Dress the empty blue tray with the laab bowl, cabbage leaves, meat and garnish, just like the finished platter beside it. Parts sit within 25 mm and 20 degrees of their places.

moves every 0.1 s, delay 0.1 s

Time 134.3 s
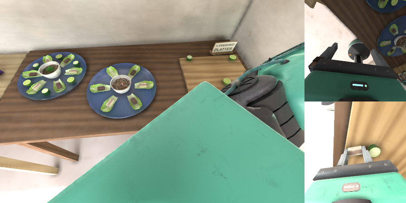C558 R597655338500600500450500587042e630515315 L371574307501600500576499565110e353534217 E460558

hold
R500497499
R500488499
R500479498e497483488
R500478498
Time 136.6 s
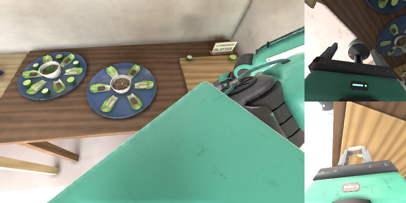C558 R582641344500600500450501586041e629511314 L371574307501600500576499565110e354534217 E460558

R437497524e499549540
R437498524500499501500e493557543
R437499523500498501500
R438499523
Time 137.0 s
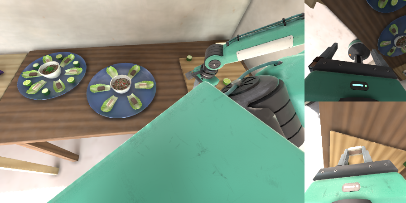C558 R555640354500600500448500586041e628532330 L371574307501600500576499565110e354534217 E460558

R438500523
R437499523
R438499523500499500500
R438499523
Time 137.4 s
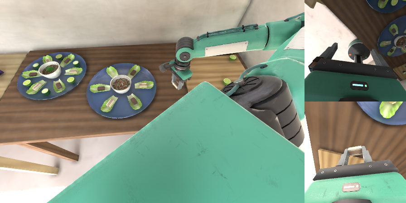C558 R528640365500600500447500585041e616559347 L372574307501600500576499565110e354534217 E460558

R438499523501499500500
R438499523501499500500e441540528
R438499523e438531525
R437499523501498501500e436527521
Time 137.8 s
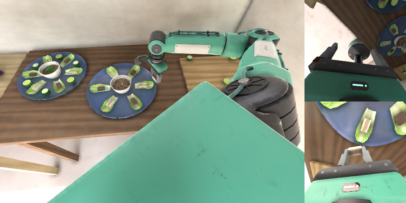C558 R502640375501600499446501584041e594580360 L372574307501600500576499565110e354534216 E460558

R437499523e436522517
R438499523e434515514
R439499523500499500500e433509511
R439500524
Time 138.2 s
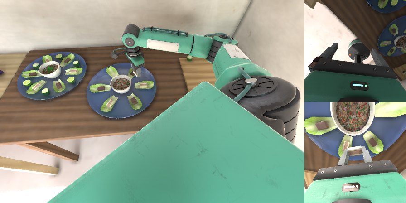C558 R475639385500600500444500583041e567589368 L372574307501600500576499565110e354534216 E460558

R439501524501499501500
R442505522501499501500
R454517518
R469528513
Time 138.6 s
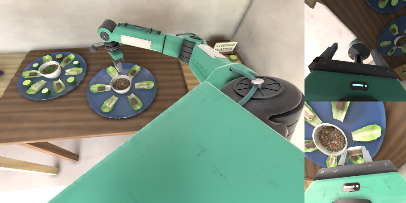C558 R452640394500600499443501582041e539590370 L372574307501600500576499565110e354534216 E460558

R486533507
R498532503
R503524501
R502516500
